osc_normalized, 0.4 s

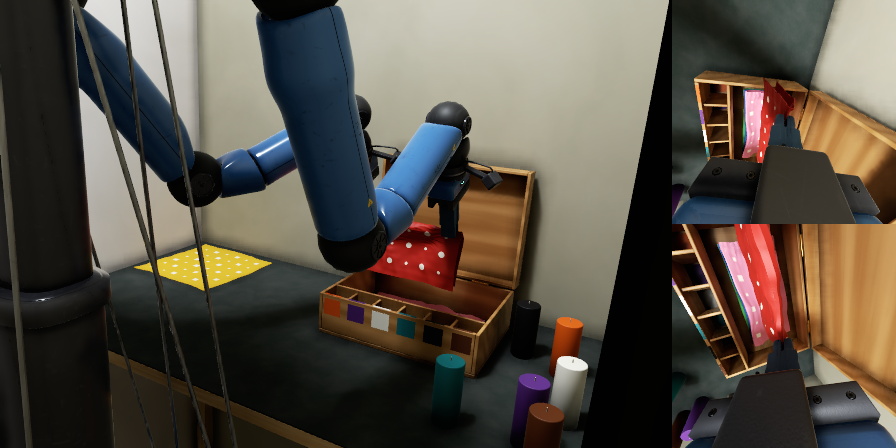R 571 -258 224, 32 1 -95, 95 0 32, 2. L 571 -65 224, 32 1 -95, 95 0 32, 2. Base. Camera -471 -595 527, 84 48 -27, 50 -86 4

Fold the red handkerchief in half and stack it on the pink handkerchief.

[0.279, -0.259, -0.068, -0.006, -0.018, 0.000, 0.99, 0.277, -0.259, -0.069, -0.005, -0.020, 0.002, 1.00, 0.000, 0.000, 0.000]
